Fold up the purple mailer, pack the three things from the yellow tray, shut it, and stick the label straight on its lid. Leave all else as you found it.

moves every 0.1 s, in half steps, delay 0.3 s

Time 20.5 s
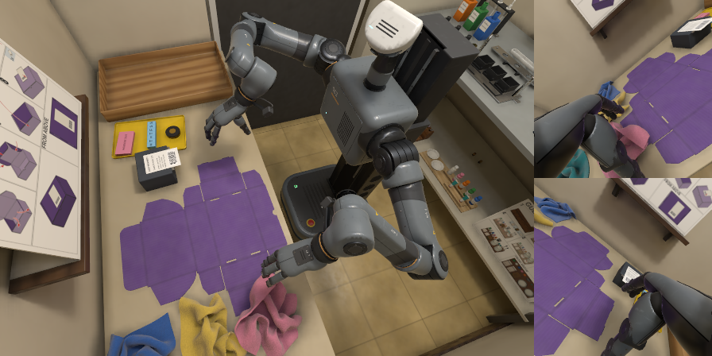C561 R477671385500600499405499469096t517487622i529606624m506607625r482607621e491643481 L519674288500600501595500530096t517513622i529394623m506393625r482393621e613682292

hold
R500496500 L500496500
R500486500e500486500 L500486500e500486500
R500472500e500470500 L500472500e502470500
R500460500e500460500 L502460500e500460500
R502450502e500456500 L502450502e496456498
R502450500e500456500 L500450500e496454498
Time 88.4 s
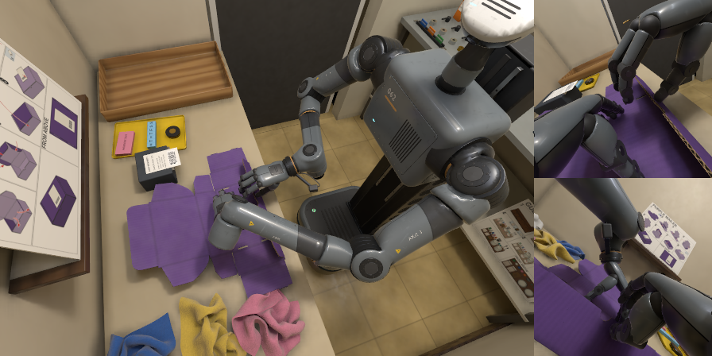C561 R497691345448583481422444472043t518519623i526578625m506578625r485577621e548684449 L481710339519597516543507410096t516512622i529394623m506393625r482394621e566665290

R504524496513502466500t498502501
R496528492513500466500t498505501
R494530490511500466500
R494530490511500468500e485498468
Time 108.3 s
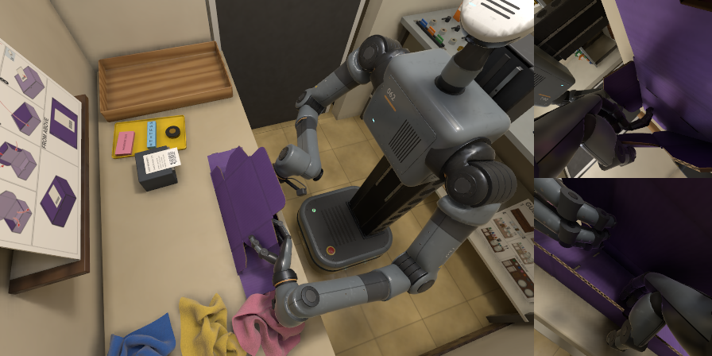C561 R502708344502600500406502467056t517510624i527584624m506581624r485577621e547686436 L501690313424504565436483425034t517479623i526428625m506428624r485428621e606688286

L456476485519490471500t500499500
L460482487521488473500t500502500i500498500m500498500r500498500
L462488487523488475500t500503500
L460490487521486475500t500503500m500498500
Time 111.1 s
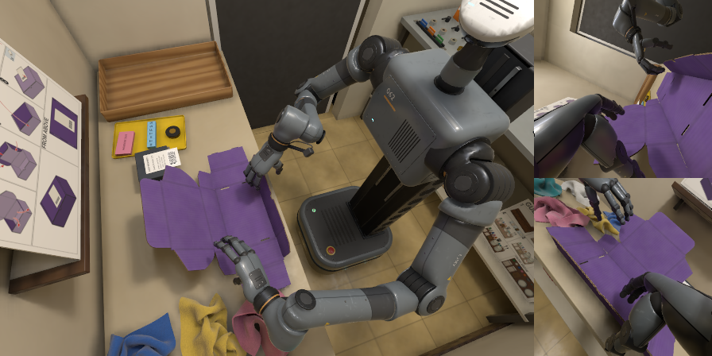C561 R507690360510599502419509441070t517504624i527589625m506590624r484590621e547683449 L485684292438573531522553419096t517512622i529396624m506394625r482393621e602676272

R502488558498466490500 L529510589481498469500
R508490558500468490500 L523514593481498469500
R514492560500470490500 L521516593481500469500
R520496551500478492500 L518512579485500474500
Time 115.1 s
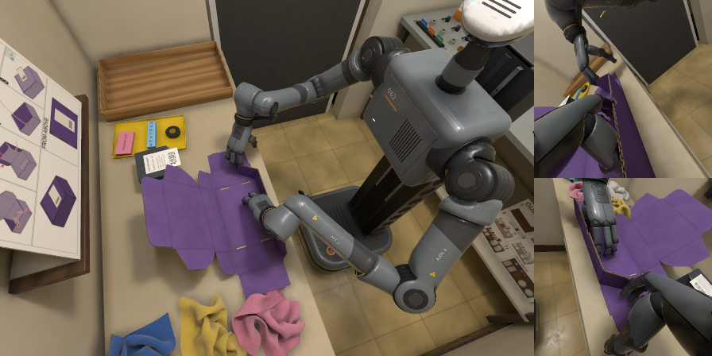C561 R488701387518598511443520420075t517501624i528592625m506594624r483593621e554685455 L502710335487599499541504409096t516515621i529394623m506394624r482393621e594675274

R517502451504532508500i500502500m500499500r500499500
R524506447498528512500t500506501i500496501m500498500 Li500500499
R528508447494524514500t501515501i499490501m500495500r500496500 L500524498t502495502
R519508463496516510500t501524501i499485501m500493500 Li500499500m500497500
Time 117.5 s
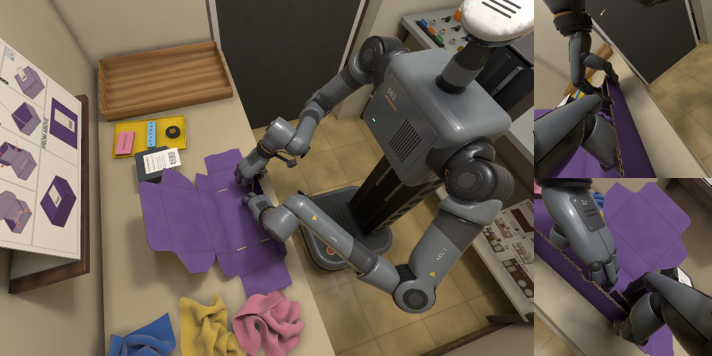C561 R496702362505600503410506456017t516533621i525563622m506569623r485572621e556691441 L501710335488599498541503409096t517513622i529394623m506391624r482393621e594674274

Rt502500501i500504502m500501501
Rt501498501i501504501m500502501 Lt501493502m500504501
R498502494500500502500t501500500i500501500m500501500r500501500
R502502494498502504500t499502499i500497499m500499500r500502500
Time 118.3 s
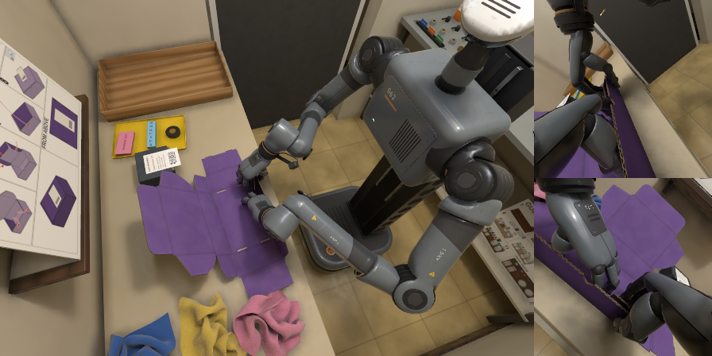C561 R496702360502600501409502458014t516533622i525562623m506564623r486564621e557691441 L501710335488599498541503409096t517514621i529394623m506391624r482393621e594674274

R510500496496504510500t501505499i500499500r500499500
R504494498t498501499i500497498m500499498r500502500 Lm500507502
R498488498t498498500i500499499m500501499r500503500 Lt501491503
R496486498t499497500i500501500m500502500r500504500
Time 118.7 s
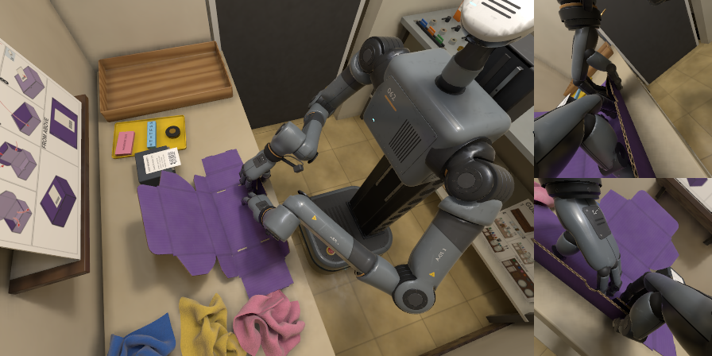C561 R498702359496600499408496461014t517534623i525564624m506564624r486562621e560692441 L501710335488599498541503409096t517514621i529394623m506391624r482393621e594674274

R490470506t500497500i500502500m500503500r500504500 Lt501490503m500508502
R478440517t500497500i500503500m500503500r500504500
R463428529500500498500t501492500i501508500m500506500r499507500
R445440544500502496500t501491500i501509501m500506501 Lt502491503m500509502
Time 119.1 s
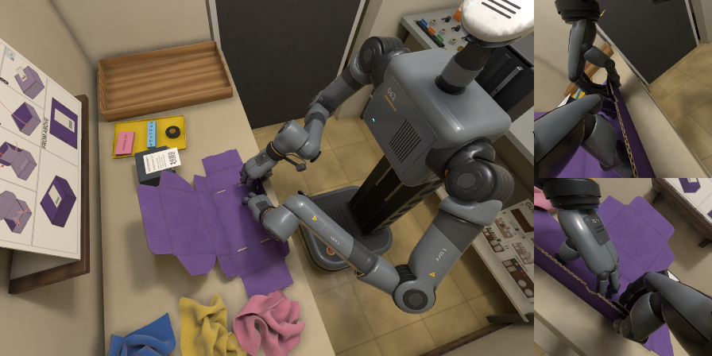C561 R498699359495600498408494461017t515531623i525563623m506565623r486566621e560692441 L501710335488599498541504409096t517513622i529394623m506391624r482393621e594675274

R430464554496502490500t501493500i501506501m500505501
R416490557492504484500t501497501m500503501
R410506555491506480500 Lt502490503m500510502
R410512553489508480500
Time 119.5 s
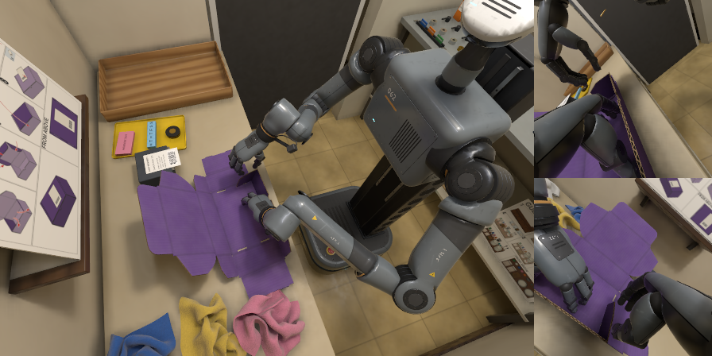C561 R487684368498600496408497462035t516521623i526573624m506572624r485573621e552689440 L501710335487599498541503409096t517513622i529394623m506391624r482393621e594675274

R410516553489508480500
R409520549489508480500 Lm500510501
R415534529492506486500
R424554500 Lm500511502
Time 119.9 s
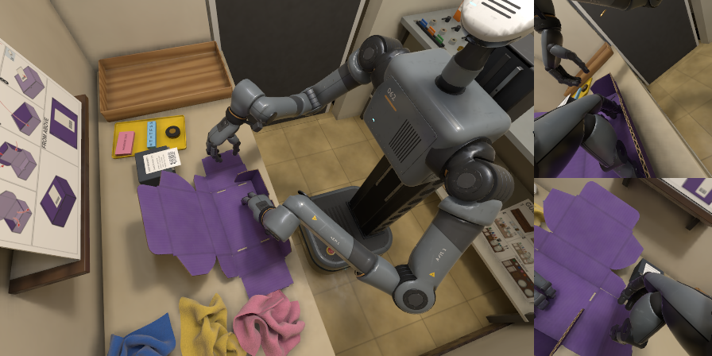C561 R470686378512599489406507466037t517520624i526573624m506573624r485574621e547686440 L501710335487599498541504409096t517514622i529394624m506392625r482393621e594675274

R433570480 Lt502489503i500499500m500510502
R443578468
R467564459
R505536452 Lt502488503m500511502
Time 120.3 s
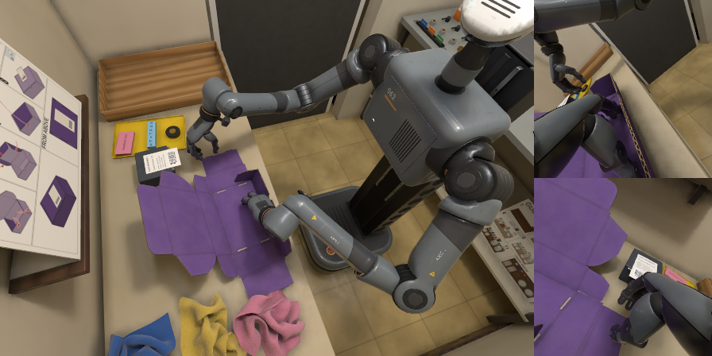C561 R453694382520597484406514468036t517520624i526573624m506573624r485574621e539680437 L501710335488599498541503409096t517514621i529394624m506392624r482393621e594674274

R535508461500500504500
R550490487498500508500
R556482500498500512500
R558482498500500516500
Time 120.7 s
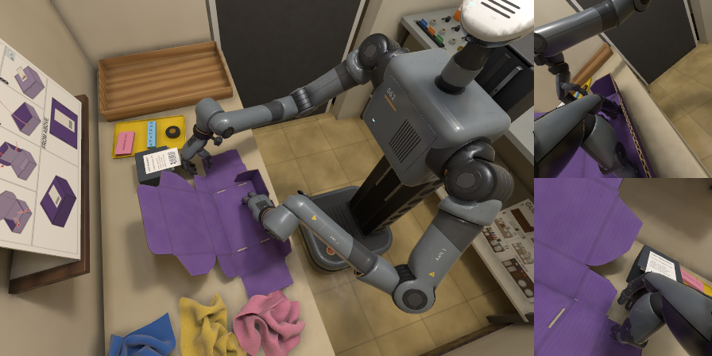C561 R450705373520597484406514468036t517520624i526573624m506573624r485574621e537679432 L501710335488599498541503409096t517514621i529394624m506393624r482393621e594674274

R558486484503498520500 Lt503487503
R553490468505498522500i500500501 Lt503487504i500498499
R545494455505500524500 Lt503486504
R536500445507500524500
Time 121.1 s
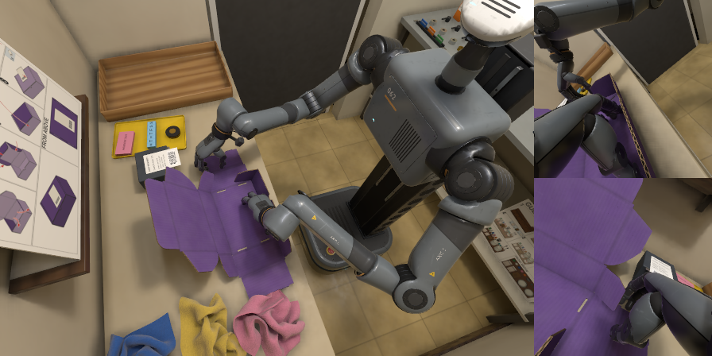C561 R462700373508598484405503468037t517520624i526573624m506573624r485574621e547687436 L501710335488599498541503409096t517514621i529395624m506393624r482393621e594674274

R524508441509500522500i500499500
R512514438511500520500 Lt503486504
R498522440508502514500 Li500497499m500510503
R484528442506502508500
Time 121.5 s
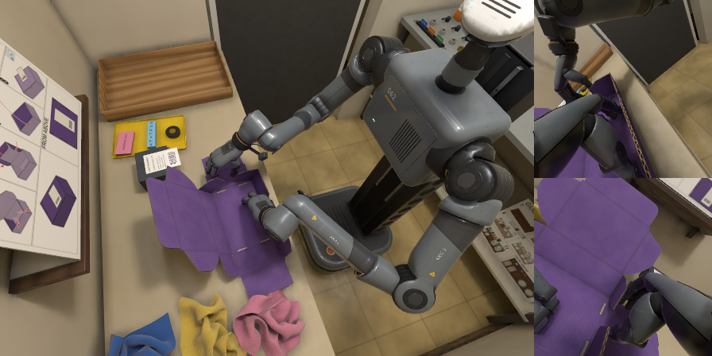C561 R471699363490599488406486468037t517520624i526574625m506573624r485574621e556691436 L501710335488599498540503409096t517513622i529395624m506393624r482393621e594674274

R481524459502500504500
R487514482i500500499
Ri500501499 Li500501500
hold
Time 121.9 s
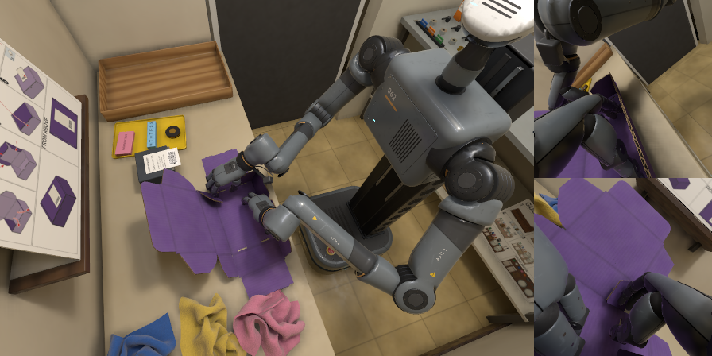C561 R470703351480598493407479469036t517520624i526572625m506573624r485574621e555691429 L502710335487599498540504409096t517512622i529393623m506392625r482393621e594674274

Lt503488503m500511501
hold
Ri500501501 Lt503489503
R500500500i500502501
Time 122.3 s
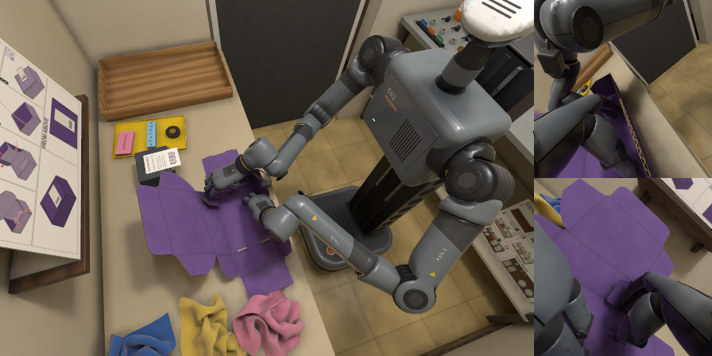C561 R469704350480598493407479469036t517520624i526572624m506573624r485574621e554691428 L502710335487599498540504409096t517512622i529394623m506393625r482393621e594674273

R510484510
R519466521
R515452524
R509446518502498500500t500497500i500503500m500503500r500503500 Lm500510502
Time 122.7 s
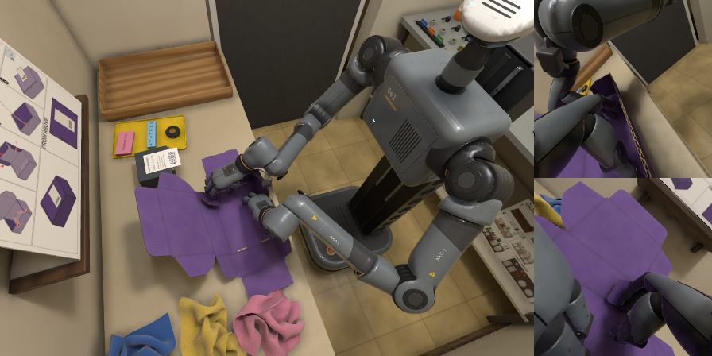C561 R471702351480598493407479469037t517520624i526574625m506573624r485574621e555691428 L501710335488599498540503409096t517513622i529394623m506393624r482393621e594674274

R512444510504484500500t500492500i501508500m500509500r499508500
R516448504504472498500t500487500i501512500m500513500r499512500 L504518498t501491503i499508502m500508501r500503500
R518458503506466498500t500484500i501515500m500516500r499515500 L502484494t500491502i499514502m500510500r501509500
R518470505506466500500t500482500i502516500m500517500r498517499e481488529 L500446488t500489501i499515501m500513500r501511499
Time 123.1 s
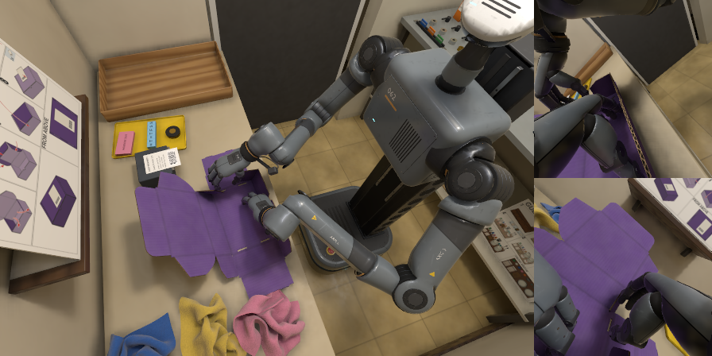C561 R474692355480598493408479466040t517519624i526576625m506575624r485575621e555691430 L501710335488599498540503409096t517513622i529394623m506393624r482393621e594674274

R516482506504466500500t500482499i502516500m500517500r498518499 L494416486t500490500i500505500m500511500r501510499
R514490506504466498500t500486498i501511499m500515500r499515500 L500412488500498498500t500496500i500503500m500505500r500504500
R510498508504466498500i501507499m500509500 L519442481500486494500t500498500i500501500m500500499r500505500
R508502508506466500500i500504499 L539476473502474488500t500488501i499509501m500503500
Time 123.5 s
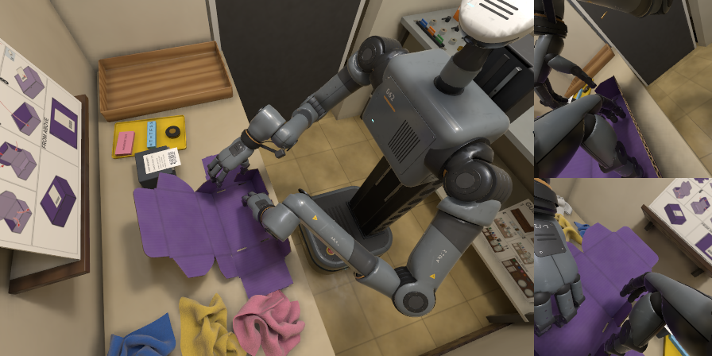C561 R478684356482598492420481443081t516498624i528595625m506595625r483595621e551689435 L501703333489599498540503409079t517502624i528409625m506405625r483403621e593673272

R512502504506466500500 L547490471504470486500t500498500i500501500m500502500r500502500
R514502502504466500500 L549490471502470486500t500494500i500503500m500503500r500501500e546506487
R514504502504466498500 L549492473502468486500t500504499i500497499m500500501
R514504500504466498500 L549492473502468484500m500499500
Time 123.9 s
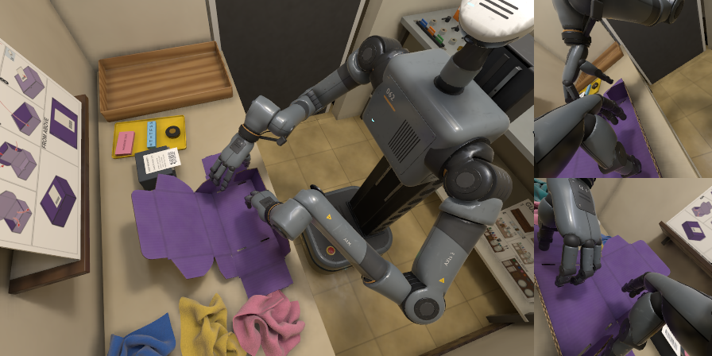C561 R481683357484598492438484423096t516488622i529605624m506607625r482607621e549687440 L507692328495600498552501415066t517494624i527413625m506409624r483409621e594669268

R514504496506466500500 L547492471502470484500m500499500
R516504490506466500500 L547492471502470486500i500499500
R518504487504466498500 L547492471502470486500
R520504485504466498500 L549492473502470486500
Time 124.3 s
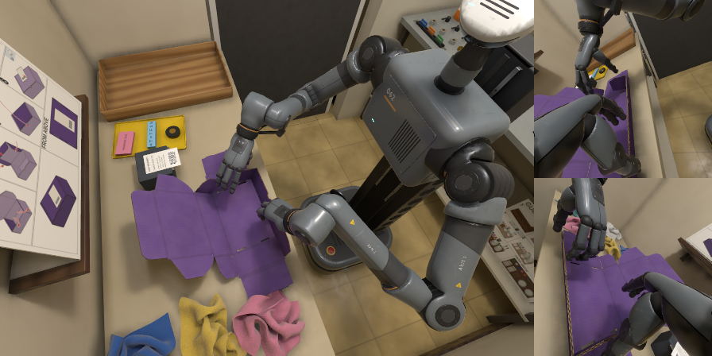C561 R484684357486599492460487409096t516488622i529606623m506607625r482607621e546684444 L518690322507600500571495430069t517496623i527411624m506410625r483409621e605669265

R520504483506466500500 L553492474502472486500
R519504481506468500500 L555494478504478484500
R514502488504478500500 L544498487504488488500
R508500492500488498500 L530502491502496492500
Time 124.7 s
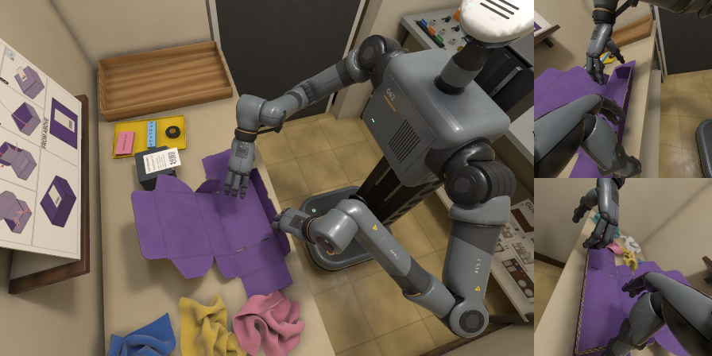C561 R488685354488599493486491401096t516488622i529606623m506607625r482607621e542681445 L529688316516599505585489448071t517497623i527410624m506409625r484410621e616668262

R504500496500490498500 L524502495500500492500
R504502496502490500500 L524500499500502494500e512516512
R506502496502492500500 L522500499502502496500e504572558
R506500494500492500500 L522500495502500496500e489618608
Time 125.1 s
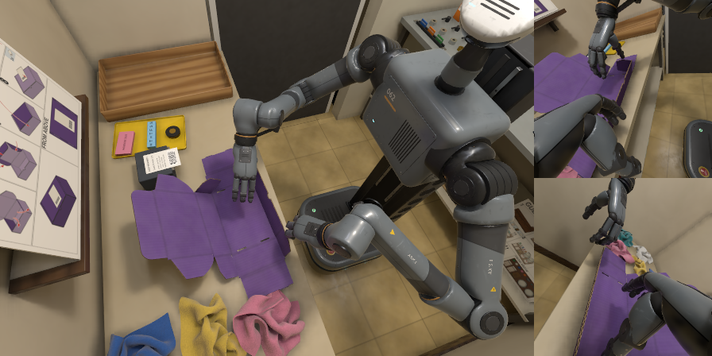C561 R491685351490599494503494400096t516488622i529606623m506607625r482607621e539679443 L539687312524597508588482455071t517497623i527410624m506409625r484410621e625666261

R506500494500492500500 L522500493500500494500e470626649
R508502494502488500500 L522502495500500494500e462594643
R514504488504476500500 L514504500500500494500e476544581
R516502484504474500500
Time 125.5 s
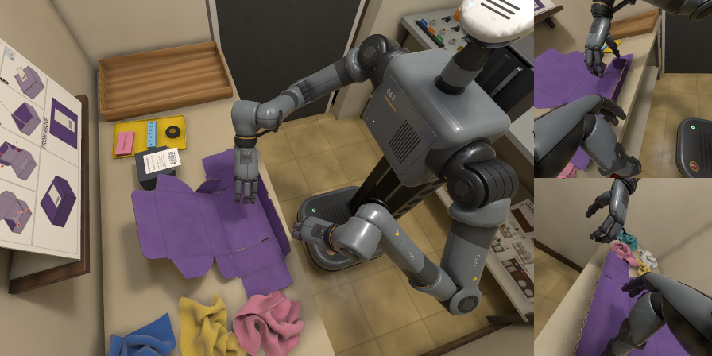C561 R492686350490599494509495400096t516488622i529606623m506607625r482607621e538678442 L544687312526596510587481455071t517497623i527410625m506409625r484410621e626681273

R510500488502486500500
hold
hold
hold
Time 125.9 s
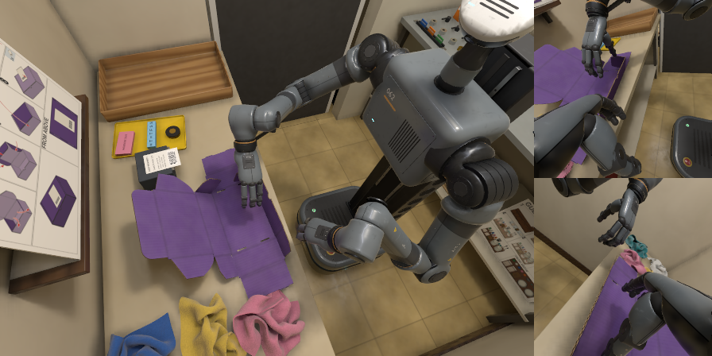C561 R495686348490599495523497403096t516488622i529606623m506607625r482607621e535677440 L546688311529595510587478455071t517497623i527410625m506409625r484410621e621693293

hold
hold
R502498500
R504498500
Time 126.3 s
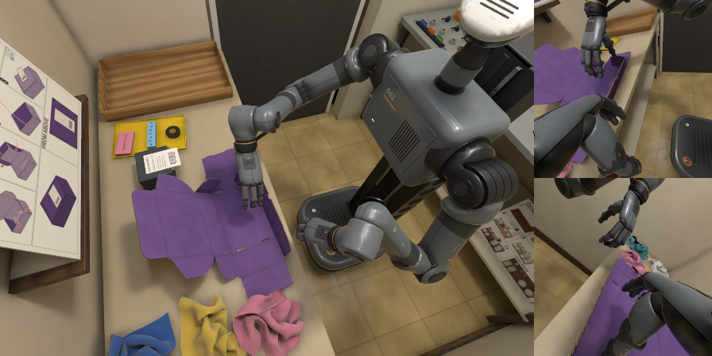C561 R495686348490599495524497403096t516488622i529606623m506607625r482607621e535676440 L546688312529595510587478455071t517497623i527410625m506409625r484410621e621693293

hold
hold
R500504500500498500500 L498504502
R498534496500494500500 L490526508500494502500e524492483
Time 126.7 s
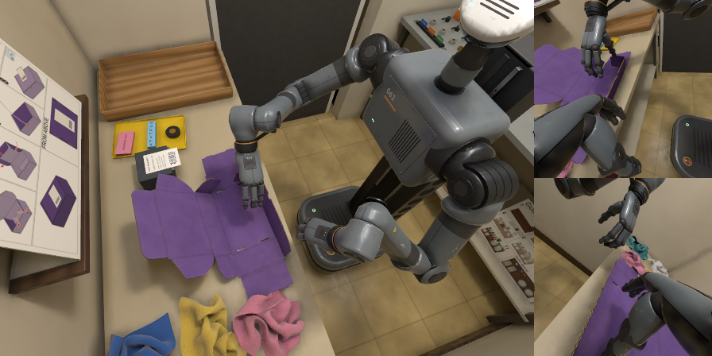C561 R496686347490599495524497403096t516488622i529606623m506607625r482607621e535676440 L546688311529595510587478455071t517497623i527410625m506409625r484410621e621693293

R494564494500490500500 L482550511500488504500e545482465
R496578496500492500500 L488564506498492506500e557480470
R498576498500496500500 L498566502496498508500e556488490
R500560500 L502540502
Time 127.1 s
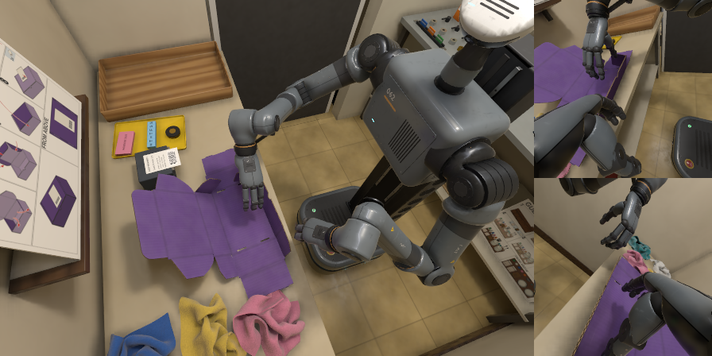C561 R495691347491599495527497404096t516488622i529606623m506607625r482607621e536677440 L545691313528595511588479458071t517497623i527410625m506409625r484410621e623692291

R500542500 L498514500500500504500
R500534500 L482510491498500508500
R500530500 L467516479496500510500
R502520500 L455506471
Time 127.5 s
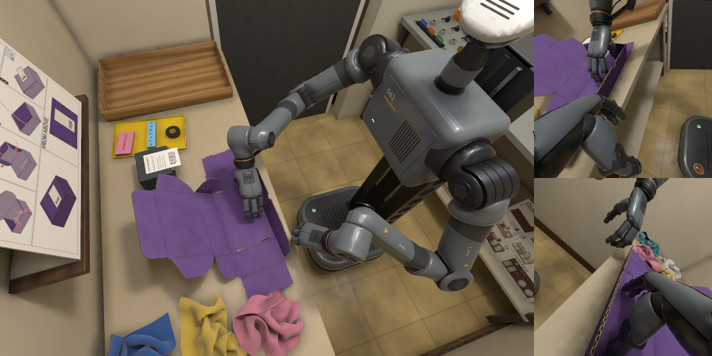C561 R494706346491599494530497405096t516488622i529606623m506607625r482607621e539680440 L544702313524597509590481460071t517497623i527410625m506409625r484410621e632690288

Rt501500500 L447498466498498502500
R500518502 L443496464496494500500
L445496462494490500500
R500518502 L447498462494486500500
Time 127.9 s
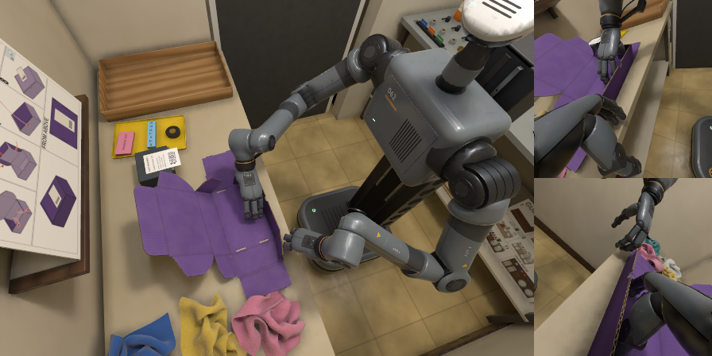C561 R495709346490599493529496404096t516487622i529606623m506607624r482607621e541681440 L536704308520598508590485460071t517497623i527410625m506409625r484410621e630690287

Rm500501501 L447498466492484500500t500502500i500498500m500498500r500498500
Rt502502501 L449498484490480496500t500503500i500496500m500496500r500497500
L454498505490474494500t500501500i500498500m500497500r500498500
L461496525492470496500t500505500i501495500m500494500r500495500
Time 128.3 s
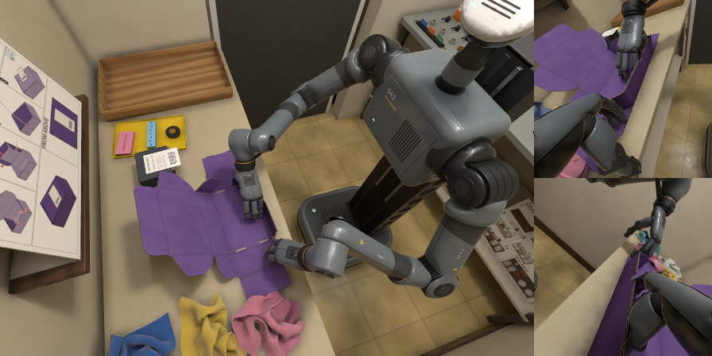C561 R495709346490599493530496405096t516486621i529606623m506607624r482607621e541681440 L524703300519598505593483469070t517497623i527410625m506410625r484410621e619688283

L467496537492470498500i501494500m500496500
Rt502502501 L475500543492470500500
L481504549494468502500t500497500i500501500m500503500r500503500
L484506557494470510500t500491501i500505501m500502500r500503500
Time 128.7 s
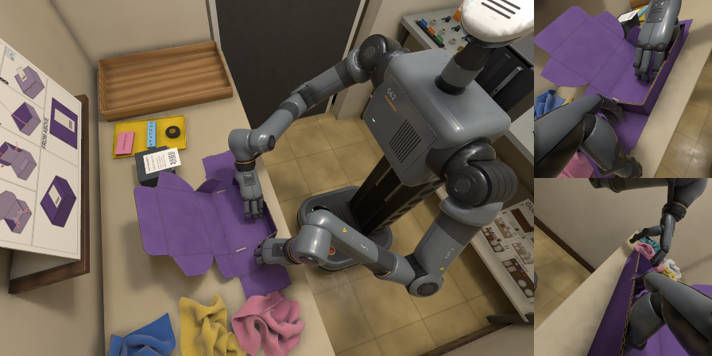C561 R495709346490599493530496405096t516487622i529606623m506607624r482607621e541681440 L515702302522598503597479489080t517501623i528406625m506404625r483405621e609687284

Rm500502501 L486508558494474514500t500482501i499509501m500504500r500505500
L491506540498484510500t501474500i499515501m500507500
Rt503502501 L493506518500494504500t501474498i499515500m500509500r500505500
L494504506500498502500t502478495i499514498m500509499r501506500
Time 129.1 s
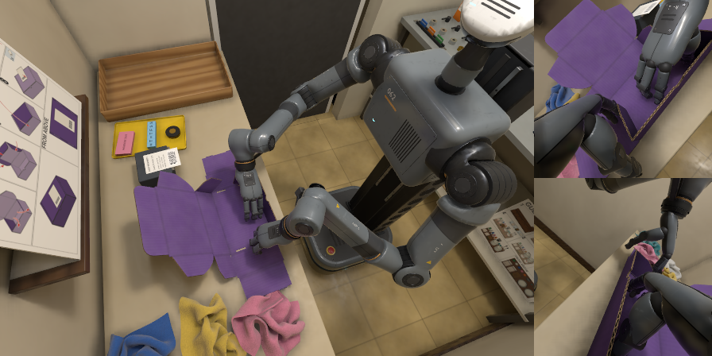C561 R495709346490599493530496405096t516487622i529606623m506607624r482607621e541681440 L511702314516599502598484513074t517497624i528407625m506405625r483406621e604690290

L494504504500498502500t501488497i500508499
L492502506500498502500t500499499i500501499
L492502508500498502500t500509501i500498500m500503500r500505500
L492502508500500502500t500516502i501494500m500501501r500504500
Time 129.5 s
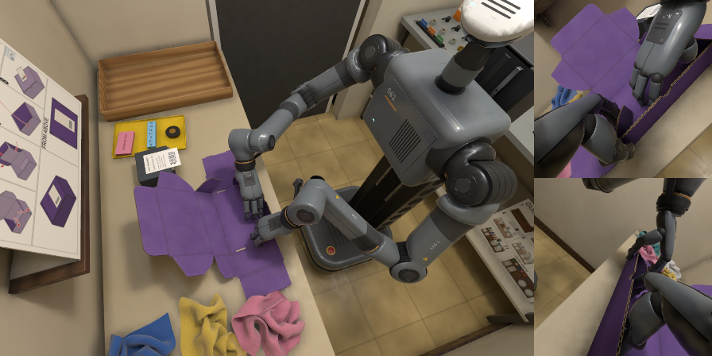C561 R495709346490599493530496405096t517487622i529606623m506607625r482607621e541681440 L511703319512599503597488519035t518471622i526424625m506416624r484413621e604691293

L492502506498498502500t500512501i500498500m500504501r501506500
L492502504t499508500i500499500
L494504506500498502500t500499500m500502500r500502500
L494504506500498504500t500494500i500502500m500501500r501506500
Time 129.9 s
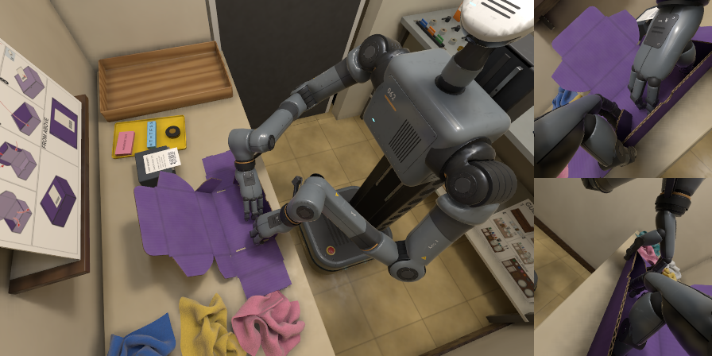C561 R494709346490599493530496405096t517487622i529606623m506607625r482607621e541681440 L509703320510599502597490521046t517482624i526421625m506418624r484418621e604691294

L494502506500498502500t501482498i499509499m500504499
L494502506500498502500t502472493i499516497m500508498
L494504506500498502500t503472492i499517497m500508498
Rm500502500 L494502506500496504500t503476492i499515496m500508498
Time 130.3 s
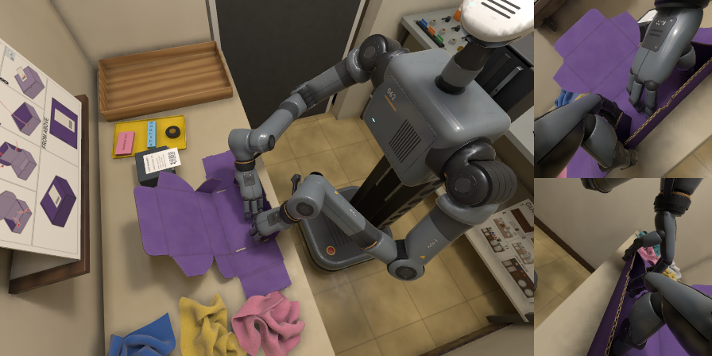C561 R494709346490599493530496405096t517487622i529606623m506607625r482607621e541681440 L508703322508600502597492523044t517483624i526422625m506422625r485424621e604692294

L494500506498496506500i499510498m500508499r501506500
Rm500502500 L494500506t503487497i500504500m500506500r501509500
Rt502503501 Lt502496500i500499502m500503501r501509500
Lt502500501i500497501m500499501
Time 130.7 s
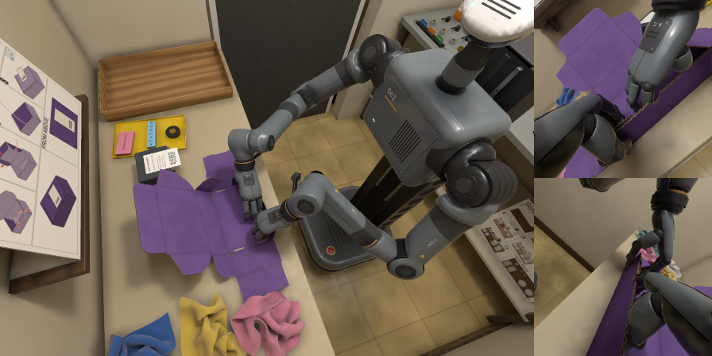C561 R494709346490599493529496404096t517486622i529606623m506608624r482607621e541681440 L508704323506600501597494525011t516464620i525440621m506432622r485427621e604692295

Rm500500501 Lt501503501i501496501m500498501
Li500498501m500500501r500503500
L498502500500498500500t500499500i500501500m500501500r500501500
Rt502504501m500499501 L498502504500496504500r500499500
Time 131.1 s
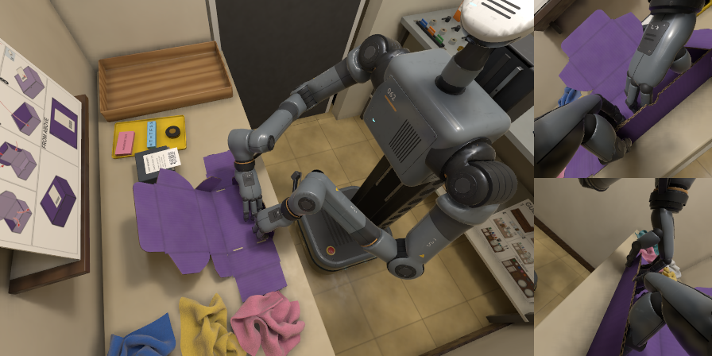C561 R494709346490599493529496404096t517486622i529606623m506609624r482607621e541681440 L508704324504600501596496526012t517465622i525438623m506435623r486436621e605692296

L498502508498496506500i500502499m500502499
L500502508498496506500
Rm500498501 L502502510498496506500t500505501i500496501m500502501r500501500
L504502512498496510500t501493498i500501500m500500501r500502500
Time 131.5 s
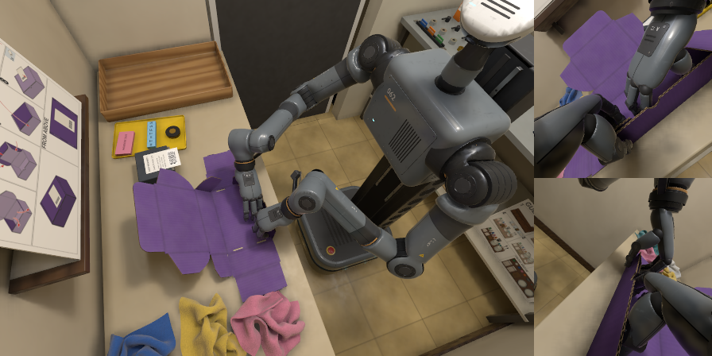C561 R494709346490599493529496404096t517486621i529606623m506609624r482607621e541681440 L508704325502600501596498528014t516467622i525437623m506436623r486437621e605693296

L502500510498496508500t501496499m500499500r500501500
Rt501505502 L500494504498498504500t500499500i500502499r500499500
Rt502506502m500497501 L498488502t500502500i500500499m500499499r500497500
Rt502507502 L498486500t500503500i500498500m500498500r500497500
